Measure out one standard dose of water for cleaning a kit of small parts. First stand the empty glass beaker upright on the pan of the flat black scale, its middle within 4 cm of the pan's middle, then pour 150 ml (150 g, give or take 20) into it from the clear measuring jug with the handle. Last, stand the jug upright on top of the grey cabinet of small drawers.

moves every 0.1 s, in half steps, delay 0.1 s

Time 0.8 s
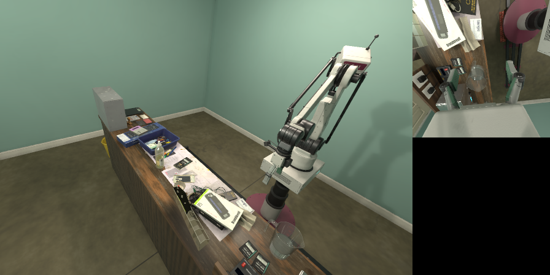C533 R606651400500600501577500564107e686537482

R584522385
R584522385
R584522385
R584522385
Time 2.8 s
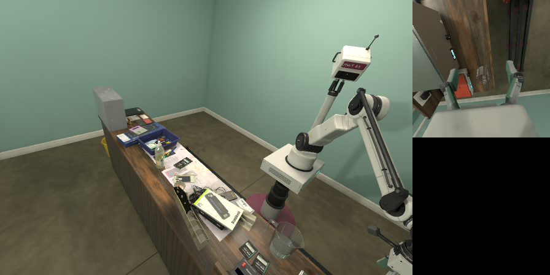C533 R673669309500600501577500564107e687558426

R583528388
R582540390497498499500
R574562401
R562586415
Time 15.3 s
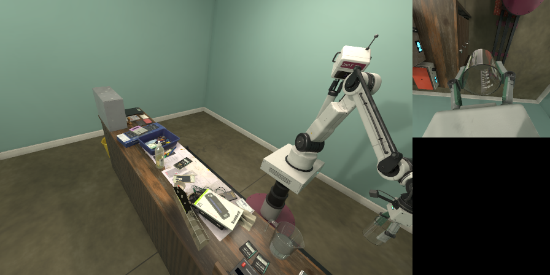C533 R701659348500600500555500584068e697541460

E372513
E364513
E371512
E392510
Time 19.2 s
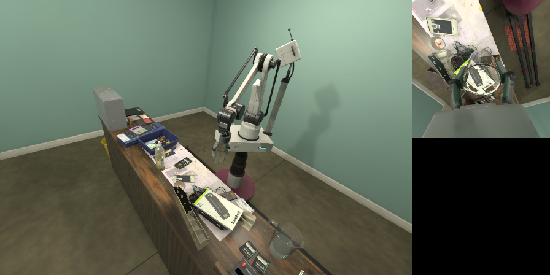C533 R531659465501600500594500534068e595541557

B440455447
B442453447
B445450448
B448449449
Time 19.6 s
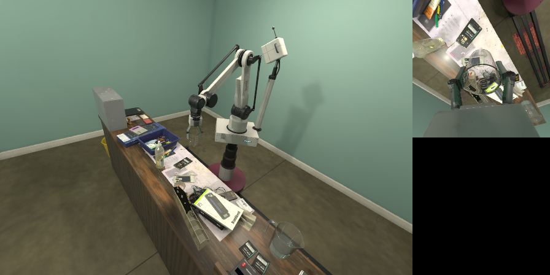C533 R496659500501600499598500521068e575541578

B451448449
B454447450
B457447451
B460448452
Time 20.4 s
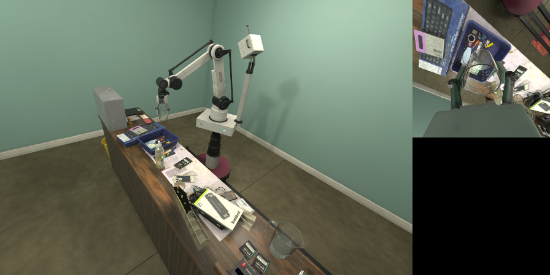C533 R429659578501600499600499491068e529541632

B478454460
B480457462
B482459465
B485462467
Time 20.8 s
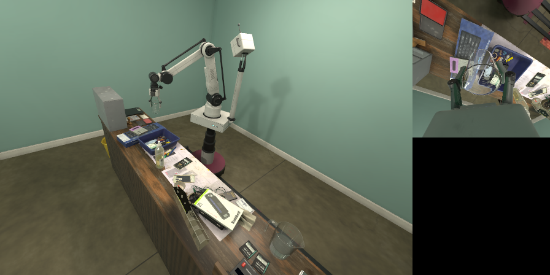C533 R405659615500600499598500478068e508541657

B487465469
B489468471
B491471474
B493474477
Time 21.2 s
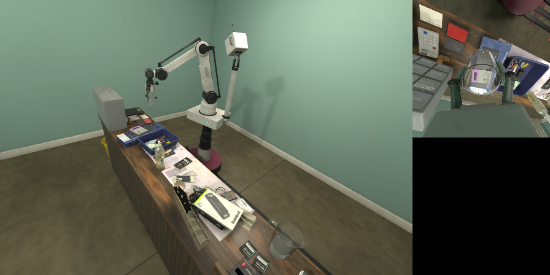C533 R391659636500600499595500470068e499541669

B494478480
B495481483
B497484486
B497488489
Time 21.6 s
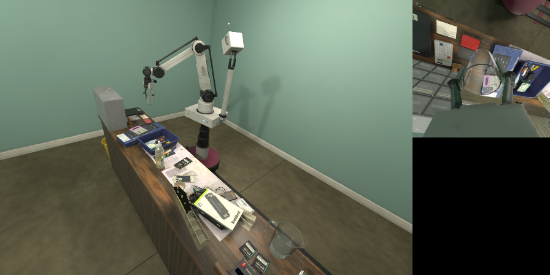C533 R381659653500600499593500464068e490541681

B498492492
B499495495
hold
hold
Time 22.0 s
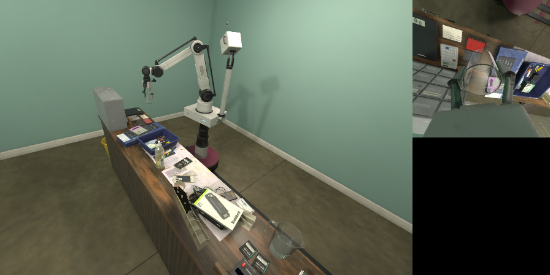C533 R379659658500600500593500463068e488541683

hold
hold
hold
R486506508500498500500
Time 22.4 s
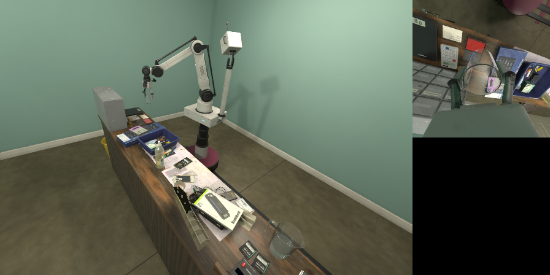C533 R379659658500600500593500463068e488541683

R469512520500496500500
R443522536500492500500
R424532548500490500500
R409538560500486500500
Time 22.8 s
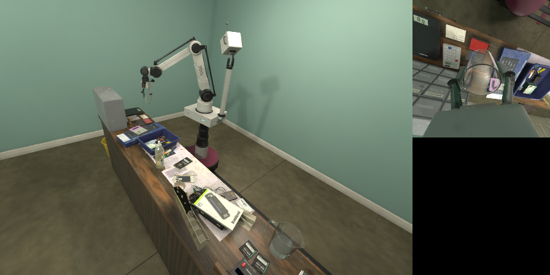C533 R372662662500600499594499466068e481543683

R398544566500486500500
R392544570502484501500
R389546571501484503500
R390546570501484503500
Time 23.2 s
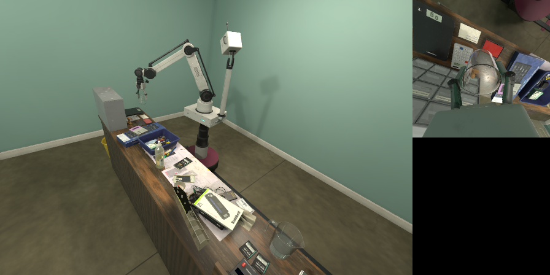C533 R355669673501600500597499474068e465550685

R392546570501484503500
R392546570502486501500
R391546572500484500500
R391548572500484500500
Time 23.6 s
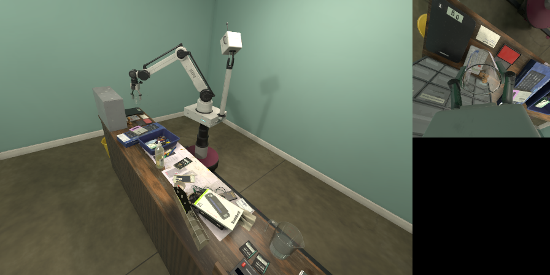C533 R339676683501600500598499482068e454558687

R392550570499484502500
R395560567501486503500
R404570562501488503500
R417588554501490503500
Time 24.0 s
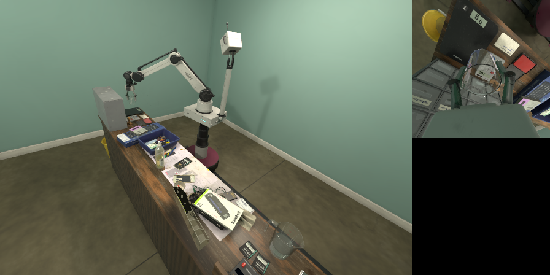C533 R322685694501600500600499491068e439571692

R432600543499492502500
R452602531
R469594520
R482576513502498501500
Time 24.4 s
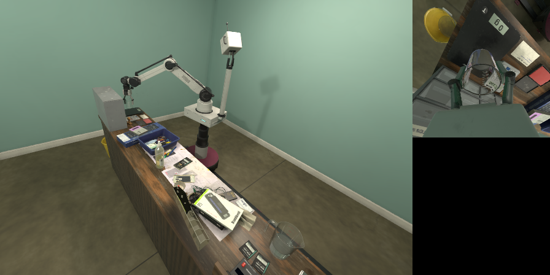C533 R311701701500600499600500495068e427586695

R492556505
R495534502
R498516499500500500500
hold
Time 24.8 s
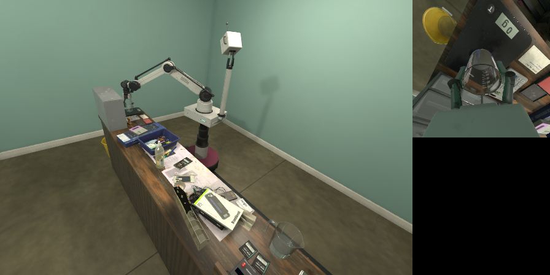C533 R309710702500600500600500495068e422593696

R500502500
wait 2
R500500500
R500504500
R500508500
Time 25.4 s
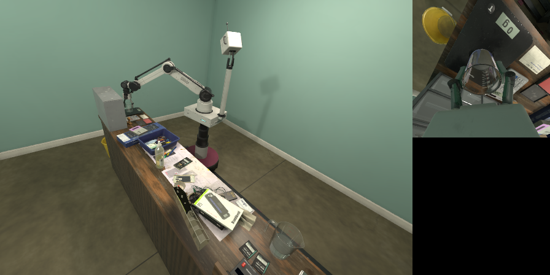C533 R309710702500600500600500495068e422593696

R500512500
R500512500
R500514500
R500500500
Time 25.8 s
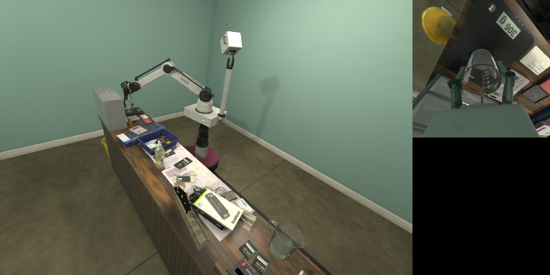C533 R309711702500600500600500495068e421594696

hold
hold
hold
hold
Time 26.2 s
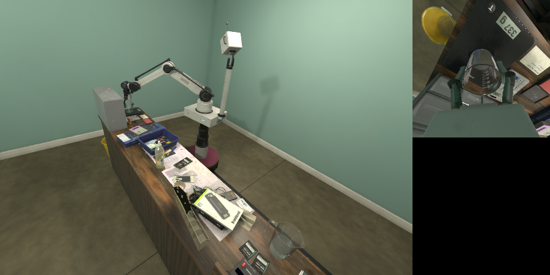C533 R309711702500600500600500495068e421594696

hold
R500500500500500500532
hold
hold
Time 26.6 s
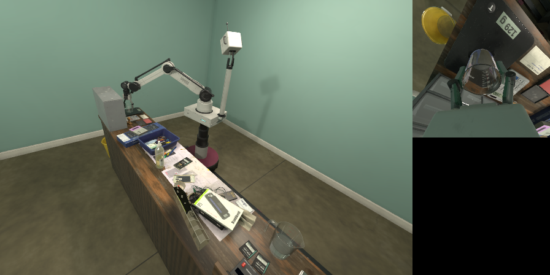C533 R309711702500600500600500495081e421594696

hold
hold
hold
hold
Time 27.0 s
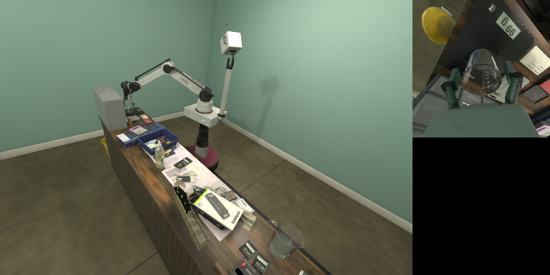C533 R309711702500600500600500495101e421594696

hold
R501482498
R501462498
R500432500
R504408501502498501500
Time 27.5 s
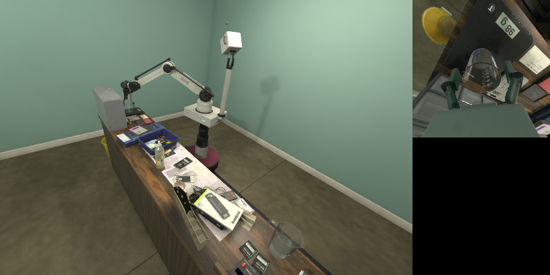C533 R309709702500600500600500495101e422593696

R512396509509494505500
R524396516518488509500
R536418524527482513500
R543442529535478515500
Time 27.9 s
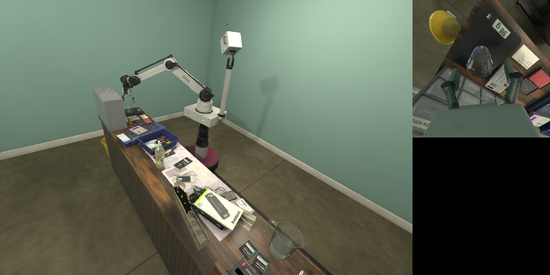C533 R312692704497600506600503499101e431580694

R546462532539476517500
R546468530539476517500
R546470526539476517500
R543468523539476517500
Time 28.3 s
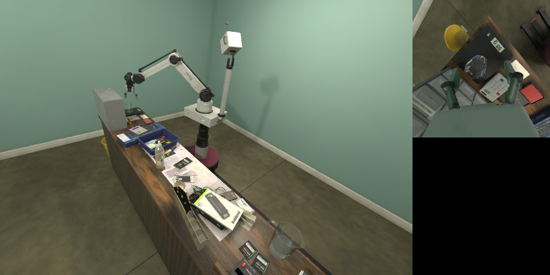C533 R319685709486596525598511514101e441568691

R542468518540476517500
R539466515540476519500
R539464510540476519500
R540462509539476517500
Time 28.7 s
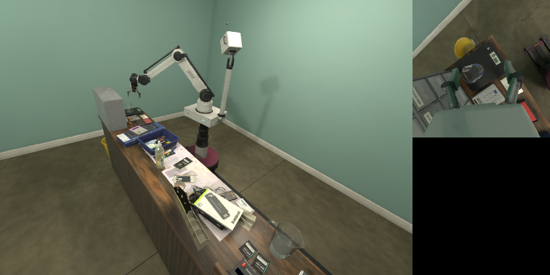C533 R325680711474588540595516528101e448562689

R540458502539476517500
R537454497539476517500
R538450491540476517500
R537446486540476517500
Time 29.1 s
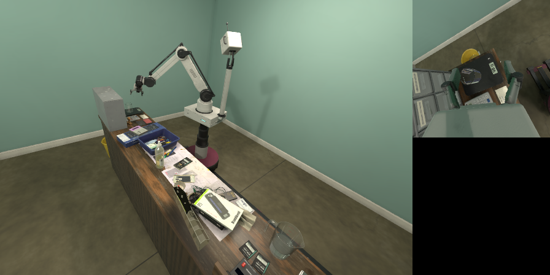C533 R331674712459574553588517545101e456556686

R539444483540476517500
R540442479538476519500
R541440471538476519500
R543438465538476519500
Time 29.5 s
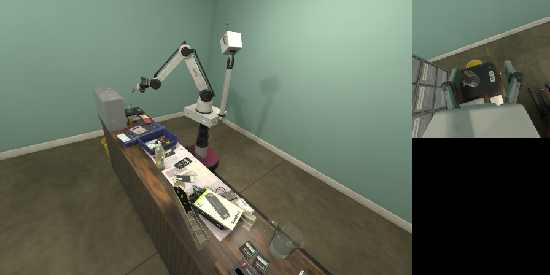C533 R337665710444557560579514560101e464551684

R544436457540476519500
R546434453540476519500
R546434451539476517500
R544438452537478516500
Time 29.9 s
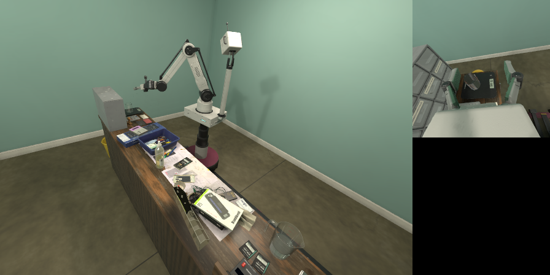C533 R344654704431537562569508572101e471547681

R530456466525484512500
R516476480
hold
hold
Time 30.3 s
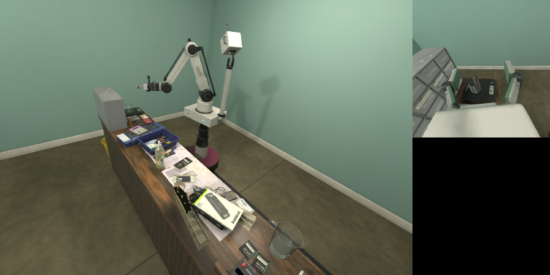C533 R350646697422522559561500580101e476545680

hold
hold
B501501502
B501503507
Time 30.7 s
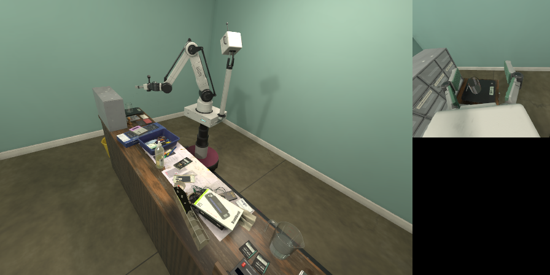C533 R350646697422521559560500580101e476545680

B501507514
B502512522
B504516530
B505520537
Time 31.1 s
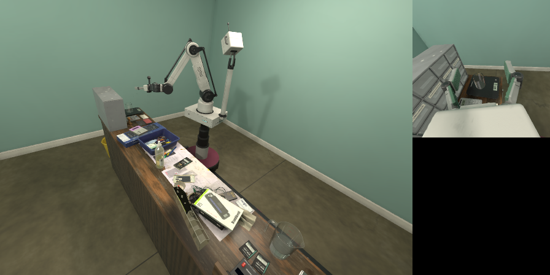C533 R354646682419521554555500583101e480545673

B506524543
B508528549
B510532556
B513535561
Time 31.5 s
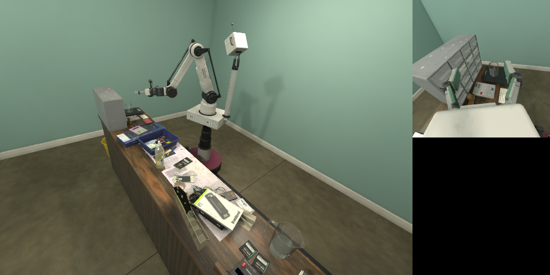C533 R363646652412521543544500590101e488545662

B517538566
B520540570
B523542574
B526543577
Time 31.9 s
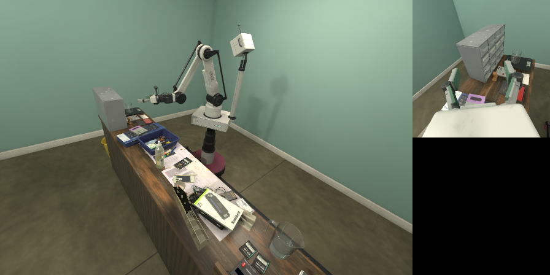C533 R389646597405521522522500597101e511545633

B530543580
B535542582
B538541583
B540540583
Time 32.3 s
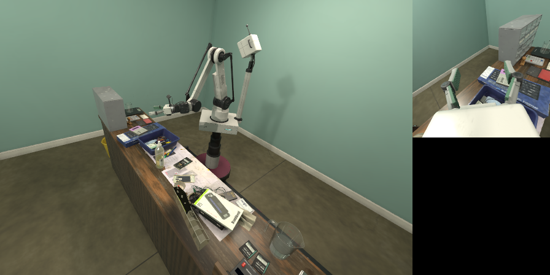C533 R427646541402521498498500600101e536545607

B542536582
B544532581
B544529580
B544525577
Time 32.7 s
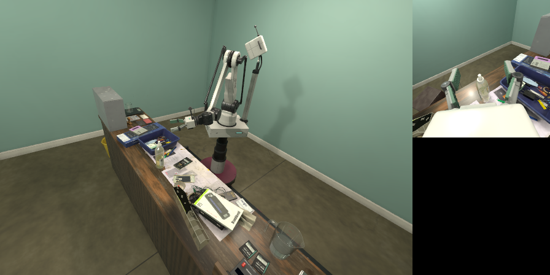C533 R467646498405521477476500597101e556545589

B543521574
B541517570
B538513566
B535511561
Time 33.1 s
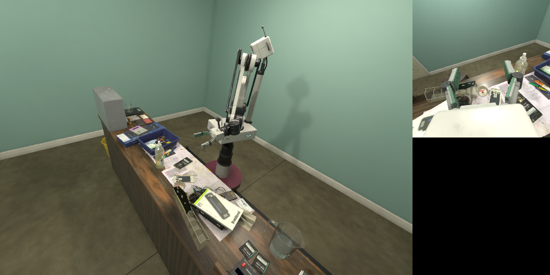C533 R514646462413521456455500589101e581545569

B531508556
B528505550
B524503543
B520502536
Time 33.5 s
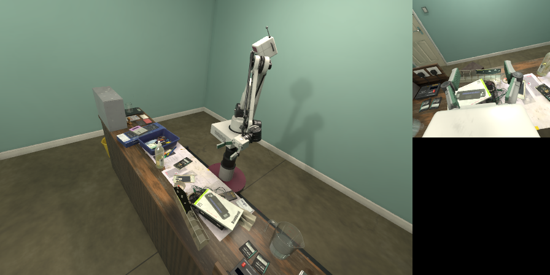C533 R549646441421521442441500581101e599545558

B516502529
B512501522
B507500515
B503500507
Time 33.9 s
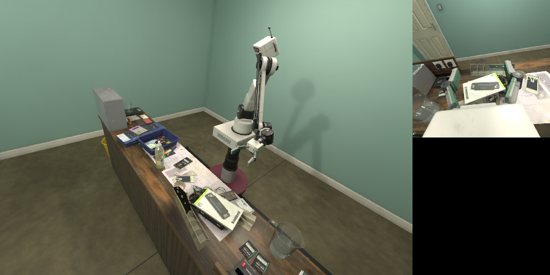C533 R567646432426521436434500575101e609545553

hold
hold
hold
hold
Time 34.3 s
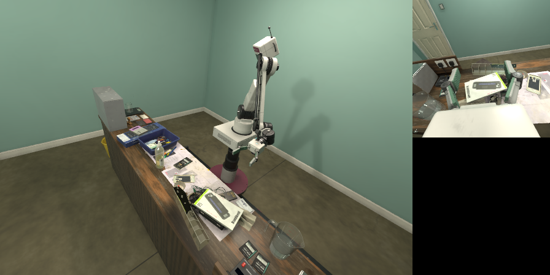C533 R568646432427521435434500575101e610545552

hold
R512508490500500500525
R528520478
R551536462
R570548447
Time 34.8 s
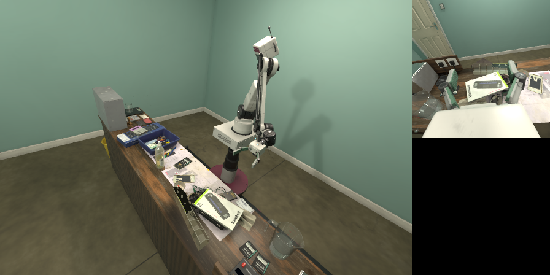C533 R572649429427521435434500575124e611547548

R584556437
R593564428
R597566427
R598568425
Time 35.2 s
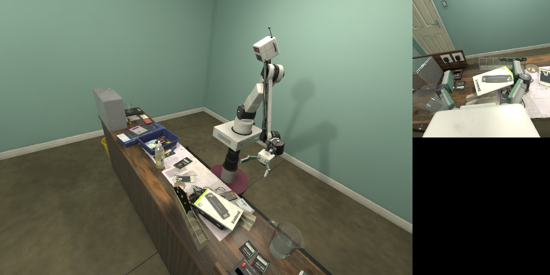C533 R586658418427521435434500575126e619556534

R598568425
R600568425500500500500
R600568425
R600568425
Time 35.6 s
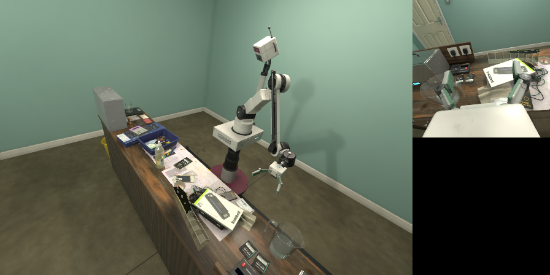C533 R602669406426521435434500575126e628568522

R600568425
R600568425
R597570427
R600570425500500500500
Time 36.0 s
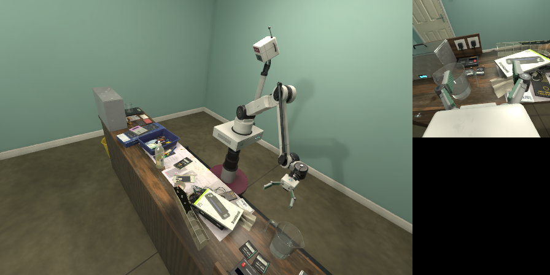C533 R619680394426521436434500575126e637581512

R598568425
R598570425
R587578429
R574590433
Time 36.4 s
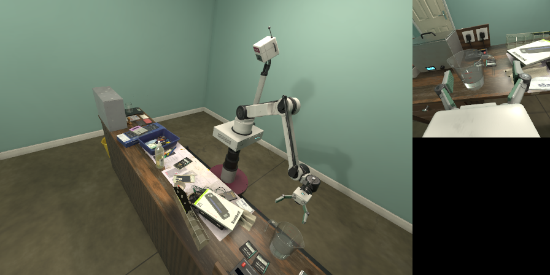C533 R634692382426520436435500576126e646598504

R546598445
R519598459
R504572476
hold
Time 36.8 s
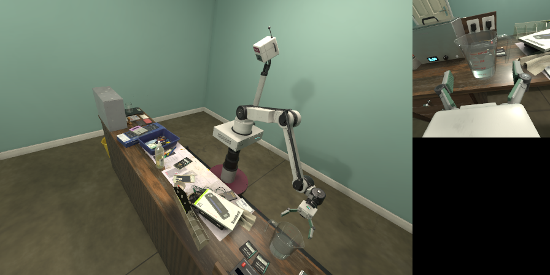C533 R640707374426520436435500576126e650615498

hold
hold
hold
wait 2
R486504488500502498500
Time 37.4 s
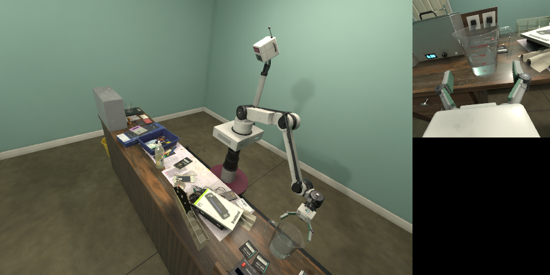C533 R640709374426521436434500575126e650617498

R468508474
R445514454500504498500
R429518441
R423522437
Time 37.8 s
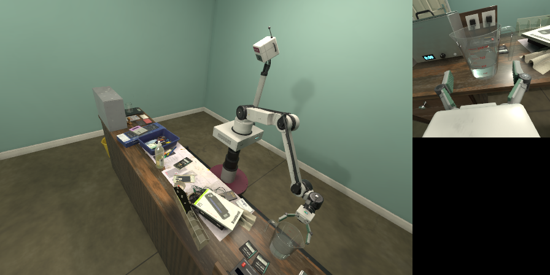C533 R636710371426521437435500576126e648619496

R427520439
R441516452
R453512464
R464510472
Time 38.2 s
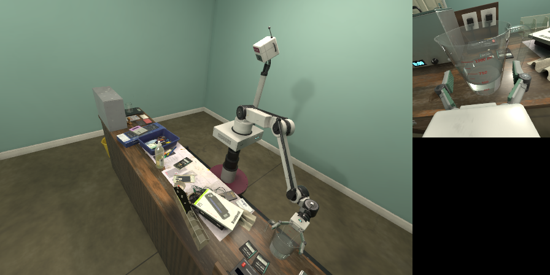C533 R623713360425521437436500577126e640627492

R471508477
R480506485
hold
hold
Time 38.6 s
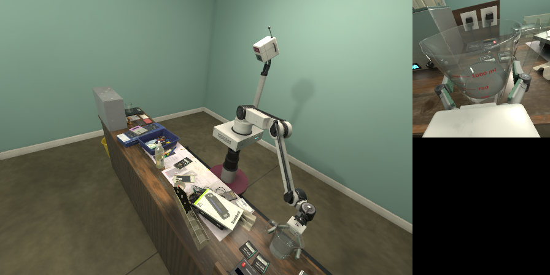C533 R619714357425521437436500577126e638629491

hold
R500500500500500500462
hold
hold
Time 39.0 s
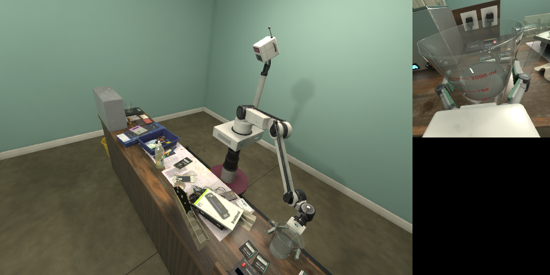C533 R618715356425521437436500577121e638629491

hold
hold
hold
R500484500
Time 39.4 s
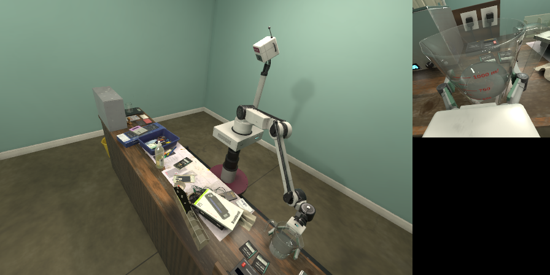C533 R618715356425521437436500577118e638629491

R500464500
R500436500
R500412502
R497388506
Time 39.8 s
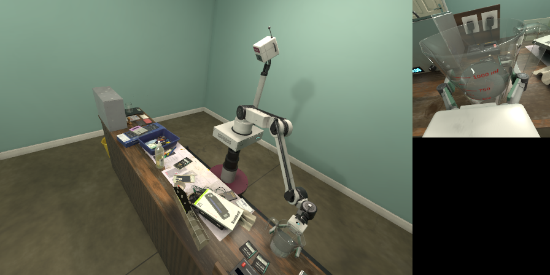C533 R618707356425522437436500577118e637622492

R492372513
R481366527500502502500
R471368542
R457382562500504502500
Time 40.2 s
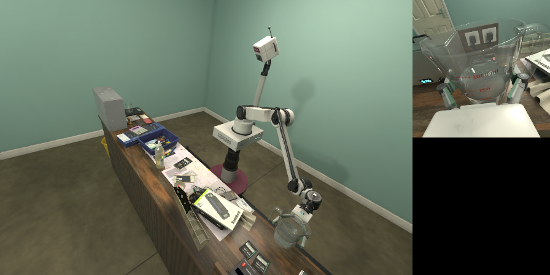C533 R616686360425522438436500577118e635604497

R446396580500506500500
R436416595500508500500
R428432606500508500500
R425444611500508502500
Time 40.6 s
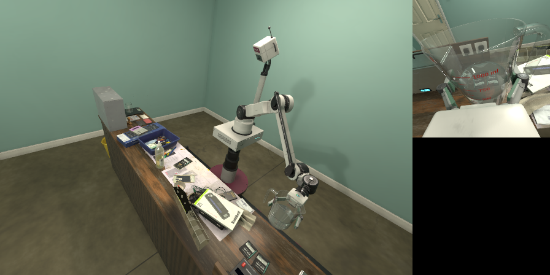C533 R606671374423522440438500579118e630585507

R422452615500508502500
R422456615500508502500
R420458616500510500500
R422458617500510500500
